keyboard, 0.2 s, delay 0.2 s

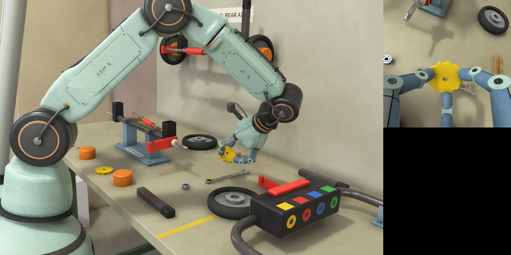R 121 326 977, -43 69 58, 86 12 50, 41, tips 0 -29 145, 24 13 145, -24 13 145. Base. Camera 422, 1 25 97, 100 -2 0

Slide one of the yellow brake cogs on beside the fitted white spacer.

> a32 r4 s5 i4 e3 j10 x15
